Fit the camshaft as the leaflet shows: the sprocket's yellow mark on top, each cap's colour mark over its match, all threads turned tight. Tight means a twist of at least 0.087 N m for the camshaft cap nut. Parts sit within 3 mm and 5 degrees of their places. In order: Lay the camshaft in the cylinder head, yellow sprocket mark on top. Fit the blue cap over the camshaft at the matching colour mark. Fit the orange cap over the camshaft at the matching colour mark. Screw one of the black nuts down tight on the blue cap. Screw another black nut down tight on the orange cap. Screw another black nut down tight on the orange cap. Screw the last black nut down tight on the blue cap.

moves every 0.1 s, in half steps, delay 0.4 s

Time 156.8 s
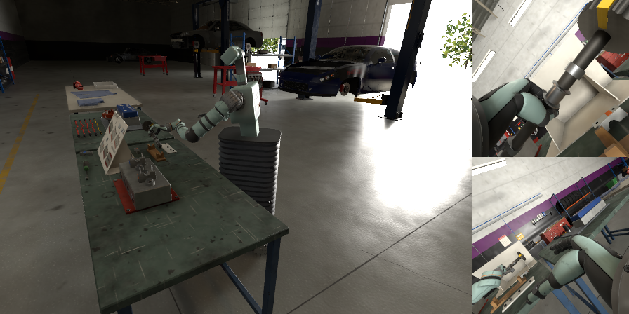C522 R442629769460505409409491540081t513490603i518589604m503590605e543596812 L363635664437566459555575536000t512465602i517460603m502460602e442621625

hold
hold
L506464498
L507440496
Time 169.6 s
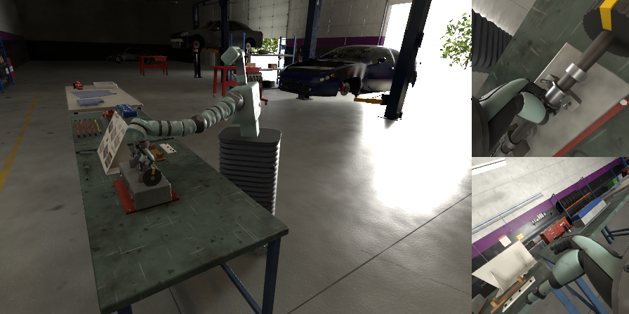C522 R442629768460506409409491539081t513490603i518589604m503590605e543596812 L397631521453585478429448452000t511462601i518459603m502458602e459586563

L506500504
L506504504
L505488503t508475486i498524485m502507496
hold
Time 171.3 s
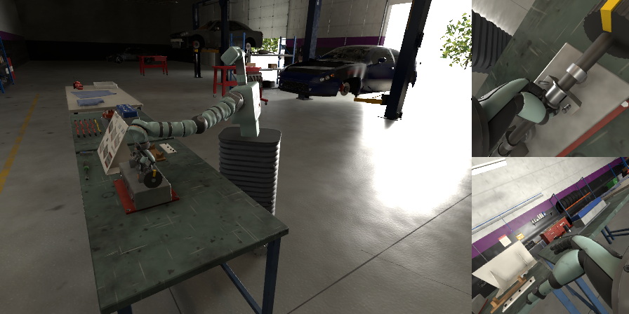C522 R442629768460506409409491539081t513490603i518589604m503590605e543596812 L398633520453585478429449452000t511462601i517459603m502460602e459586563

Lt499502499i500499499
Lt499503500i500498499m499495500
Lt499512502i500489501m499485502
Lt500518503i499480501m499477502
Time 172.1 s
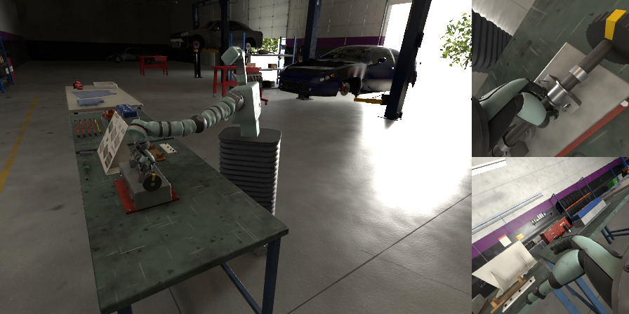C522 R442629768460506409409491539081t513490603i518589604m503590605e543596812 L398632520453585478429449452002t511469602i518452604m502457602e458586564

Li500501501m504472501
Lm503472501
Li500502500m503472501
L503514497498500501500t500501501i500502500m502474502
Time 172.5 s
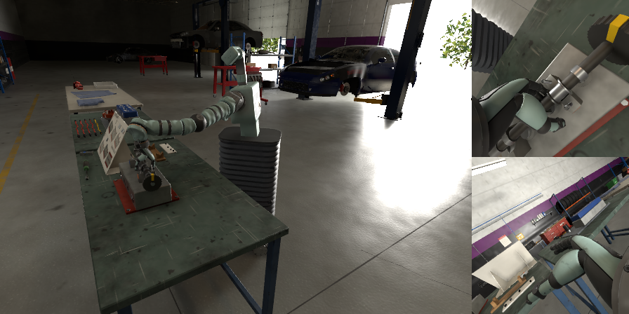C522 R442629769460505409409491540081t513490603i518589604m503590605e543596812 L397631521453586478429449451037t512486604i518431605m504442601e458585564

Lm501476503
L499516498m500478503
L499514498m500479504
L501512497m501479505
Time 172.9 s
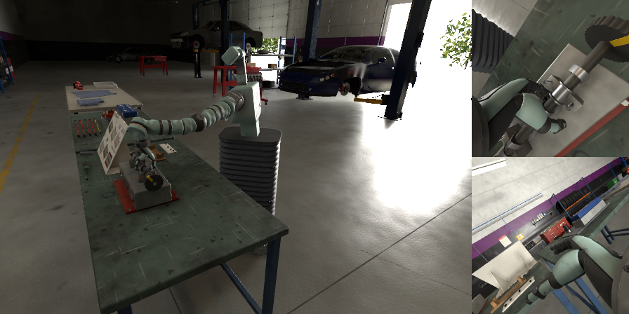C522 R442629769460505409409491540081t513490603i518589604m503590605e543596812 L398630521453586478429449451041t513487604i518432606m506435601e458585564

L502510499m500479505
L502508499m500479505
hold
Lm499480503
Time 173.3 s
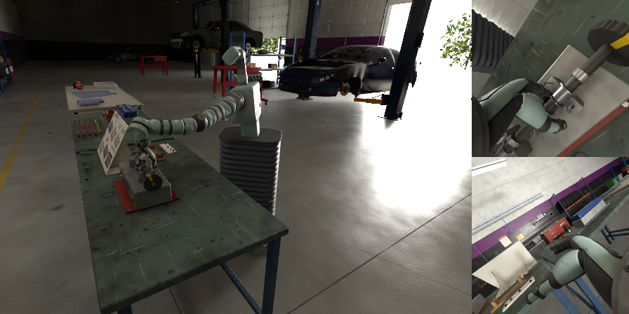C522 R443629769460505408409491539081t513490603i518589604m503590605e543596812 L399630521453585478429449451043t513488605i518433606m506432601e458585563

hold
Lm498480502
L499514498
L504506501m497480502
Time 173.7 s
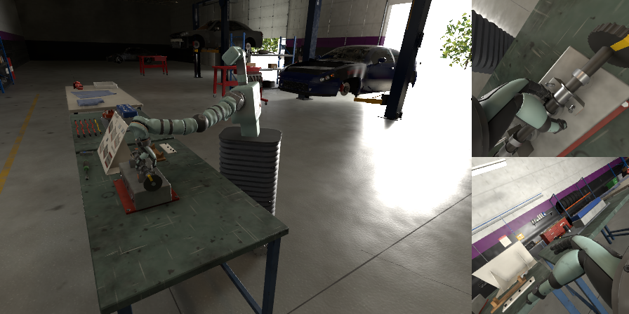C522 R442629769460505409409491540081t513490603i518589604m503590605e543596812 L399629521453585478429448452043t513488605i518433606m506432605e460585563

L509494503m497481502
L514476506m497482502
L516450505m500507499
L514444506m501516498
L510454505m501515498
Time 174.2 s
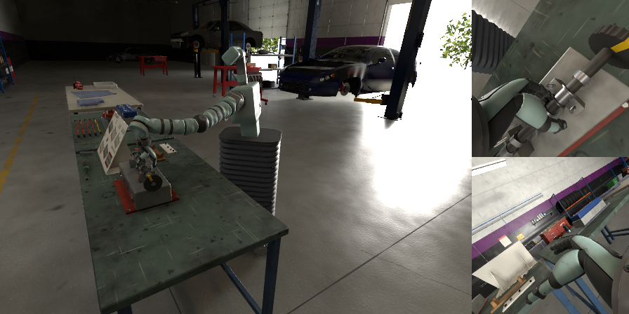C522 R442629769460505409409491540081t513490603i518589604m503590605e543596812 L400629522453585478429448452046t513488605i518433606m504426607e461585562

L505472503m501508499
L503488501m501504499
hold
hold
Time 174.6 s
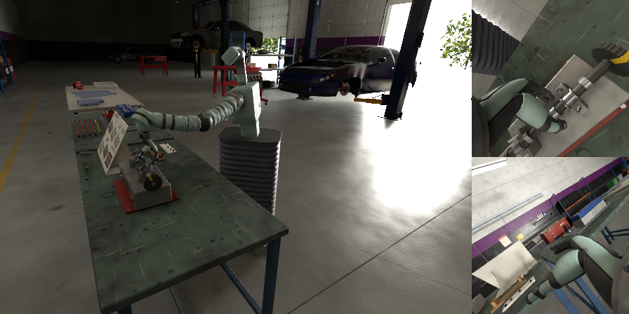C522 R442629769460505409409491539081t513490603i518589604m503590605e543596812 L402620523453585477429448452045t513488605i518433606m503428607e466583559

hold
hold
hold
L499500498
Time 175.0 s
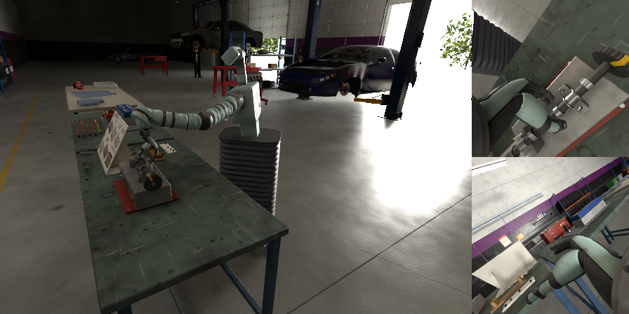C522 R442629769460506409409491539081t513490603i518589604m503590605e543596812 L402618523453585478429448452042t513488605i518433606m504433605e466581558

hold
hold
hold
L509492503507490502500t500499500i500502500m500502500
L519486507515480501500t500496500i500505500m500505500
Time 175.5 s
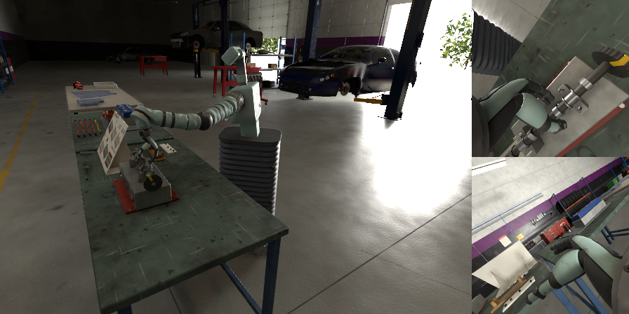C522 R442629769460505409409491539081t513490603i518589604m503590605e543596812 L402618522453585478429448452042t513488605i518433606m504433605e466581558

L535480510524468503500t500495500i500505500
L549476509532458507500t500495500i500505500m500505500
L558476503535452510500t500496499i500503499m500501499
L558476496534452514500t501484496i500511497m500506498
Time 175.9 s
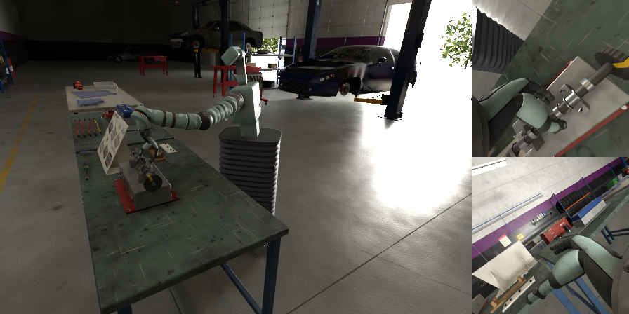C522 R442629769460505409409491539081t513490603i518589604m503590605e543596812 L403617523453586478432450446041t513488605i518434606m504435605e466580558

L555482489531452519500t500496499i500503500m500501500
L551488482530452522500t501488497i500507499m500504500
L546494473527452525500t500506501i500495501m500498501
L541500464523452526500
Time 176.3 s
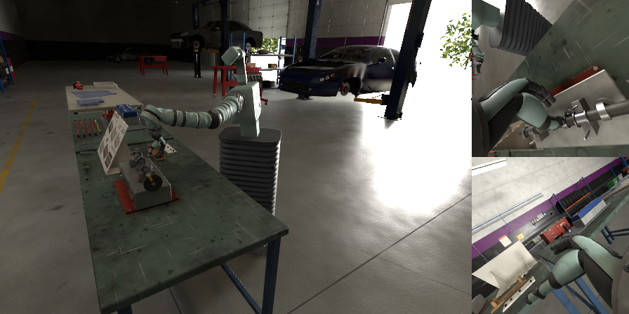C522 R442629769460505409409491539081t513490603i518589604m503590605e543596812 L413613524454587484458462418029t513482604i518441605m504440605e477577553

L534506455520452529500t499508502
L526512452515452533500
L516520445511452534500
L506524441507454534500
